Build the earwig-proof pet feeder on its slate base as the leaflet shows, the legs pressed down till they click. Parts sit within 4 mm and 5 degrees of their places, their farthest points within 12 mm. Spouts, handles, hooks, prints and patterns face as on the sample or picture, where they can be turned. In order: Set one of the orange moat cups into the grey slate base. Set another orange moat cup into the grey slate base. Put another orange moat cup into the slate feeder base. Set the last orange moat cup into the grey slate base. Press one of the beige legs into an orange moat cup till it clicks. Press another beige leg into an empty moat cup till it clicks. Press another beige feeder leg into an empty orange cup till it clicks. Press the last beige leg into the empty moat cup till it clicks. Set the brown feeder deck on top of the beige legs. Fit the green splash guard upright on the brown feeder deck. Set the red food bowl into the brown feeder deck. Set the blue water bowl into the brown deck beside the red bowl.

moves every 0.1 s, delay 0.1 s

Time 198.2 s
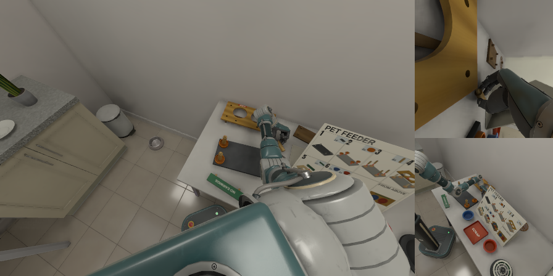C560 R608678344519576438596500529014t514532624i524562626m506559626r490541562l479540556e565626285

Rt503516495r500500497l500500498
hold
Rr500501497l500501498
hold
hold
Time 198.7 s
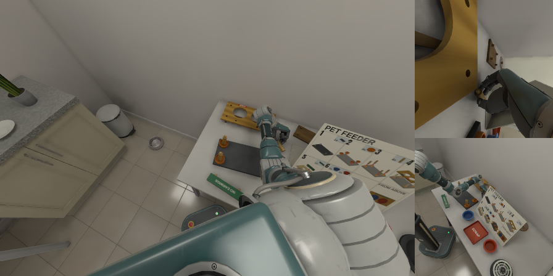C560 R608678344519576438596500529014t515532624i524562626m506559626r490541558l479541553e565626285

R499498498r499501499l500501499
R499495498
R499489498t502514496i499493498m499492496r500501499l500501499
R499484499t502512497i499494498m499493497r500501499
R500481499
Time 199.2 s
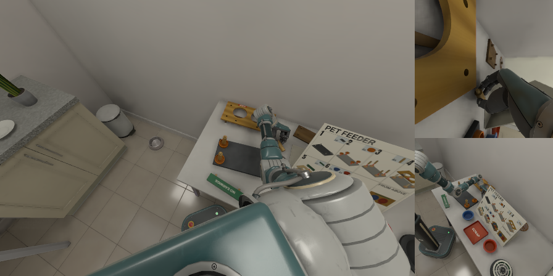C560 R607676343519576438596500529014t515532624i524562626m506559626r490542557l478542551e565626284

R500481499
R500487499m500494497
R499494499
hold
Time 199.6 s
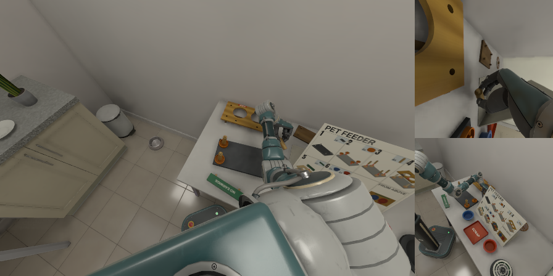C560 R607670344519576438596500529013t515532625i524562626m506558625r490543556l478542551e566626283

hold
hold
R499489498503500501500
R498480497507500502500
R495476493515499505500
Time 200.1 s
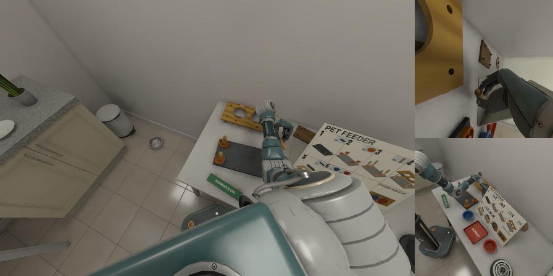C560 R607669343518577439596500529013t516532625i524562626m506558625r490543556l478542551e566626283

R490479490523498507500
R487481486528498508500t501513496i498493498
R485484485528499508500t501515496i498492498m500493497
R484486484528499509500t501516495i498491497
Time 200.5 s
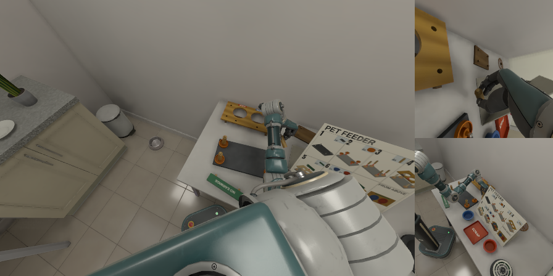C560 R604660341512592463595500531013t516532625i524562626m506559625r490543556l478542551e566631270

R484488484528499509500t501517495m500492496e492509450
R485489481528499509500t501514495i499492497m500493496e504503443
R488489479528499509500t502515495i499491497m500492496e512497437
R489490478528499510500t502516495e512491432
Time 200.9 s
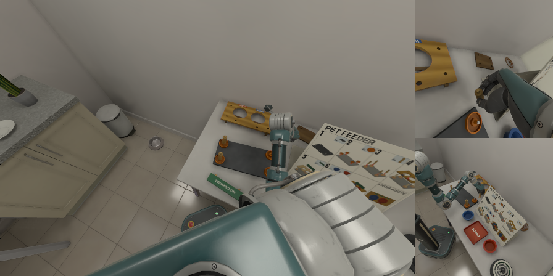C560 R598656337501600501595499533013t515532625i524562626m506559625r490543556l478542551e563635250

R491490477528499510500t501515496i498492498e512485429
R493492475528499510500t501513496i498493498m499493497e510478427
R495492474528498510500t501515495i498492497m499492496e508471427
R495495473528498510500t502516495i499491497e504465430
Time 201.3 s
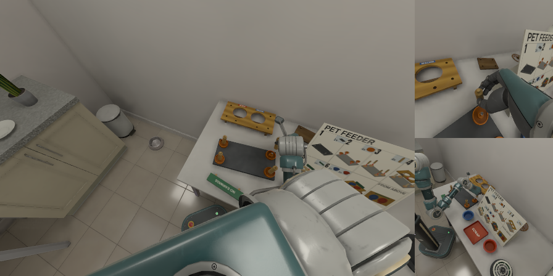C560 R594652330487592538594499534013t515532624i524562626m506559625r490543556l478542551e568630223

R496498474526499509500m500492496e494468441
R496507481517499506500
R497514491t502514496i498492498m500493497
R498513499t502512496i498493498m499494497
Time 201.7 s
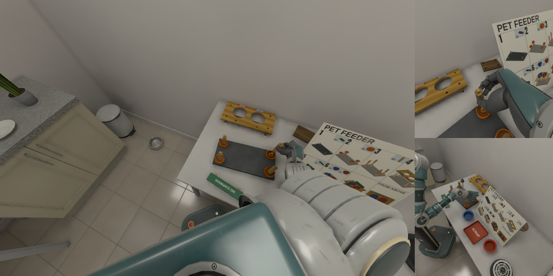C560 R592650321476572565594499535013t515532624i524562626m506559625r490543556l478542551e566618200

R499506501500500500500t502511497
hold
hold
hold
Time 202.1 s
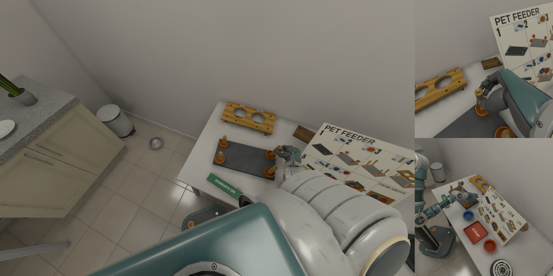C560 R592653321476571566593499536013t515532624i523562626m506558625r490543556l478542551e564618199

hold
R499500501
R498500502
R498500502
hold
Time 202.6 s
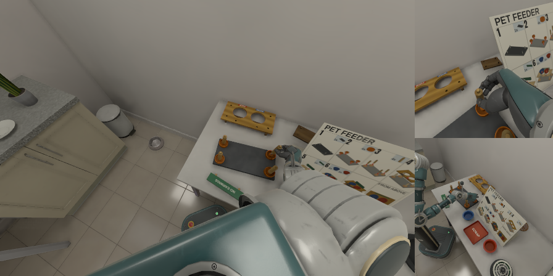C560 R592653321476571566593499536013t515532625i523562626m506558625r490543556l478542551e564618199

R499500501
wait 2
R499501500
R498503501499500499500t501512497m500495498
R498505501
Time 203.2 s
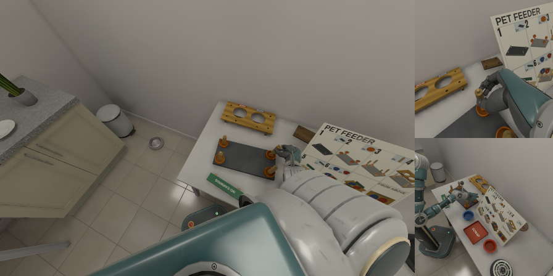C560 R592653321476571566593499536013t515532625i523562626m506558625r490543556l478542551e564619199

R498506501499501499500
R499506500
R499506501500500499500
R499506501
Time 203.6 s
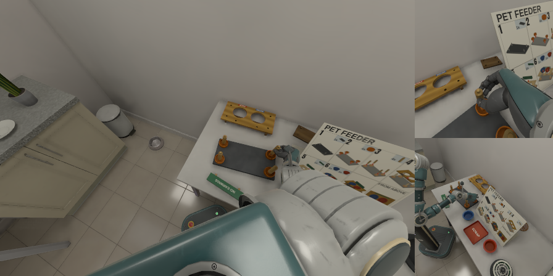C560 R592656322477573565594498535013t515532625i523562626m506558625r490543556l478542551e563620200

R499506500
R499506500
R498506500
R498506501
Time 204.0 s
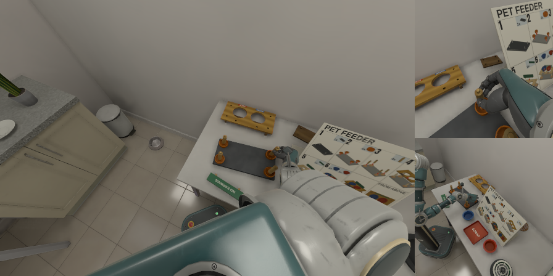C560 R592658322477573565594498535013t515532625i523562626m506558625r490543556l478542551e562620201

R499506500
R499505500
hold
Rt500514496m500494498
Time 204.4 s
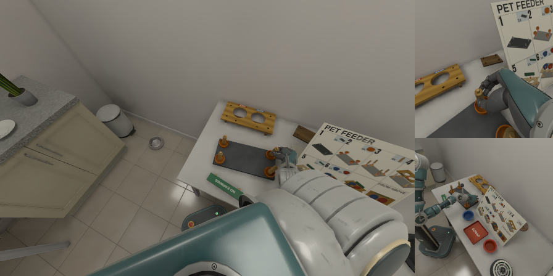C560 R592660322477572565593498535013t515532625i523562626m506558625r490543556l478542551e561621201

Rt500515495i499491497m500493497
Rt501517495
Rt501519493i498490496m500492496
R499503501t502527489i498485495m499487494
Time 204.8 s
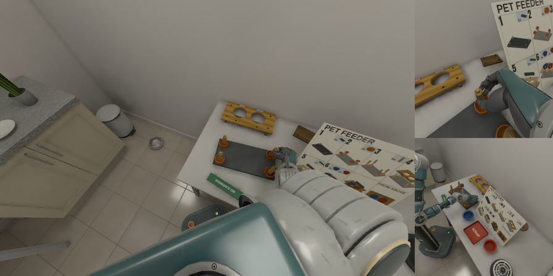C560 R592660322477572565593498535013t515532625i524562626m506558625r490543556l478542551e561621201

R499506501t502528488
R499509500i498485494m499486493
R499511500i496484494
R499512501e502500502
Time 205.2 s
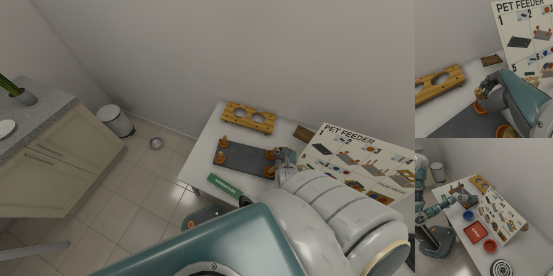C560 R592661322477572566593497536011t516534624i525562626m505558625r490543556l478542551e561621202

R499514501e504500502
Rt503527489i498485494m500488494e503500501
hold
hold
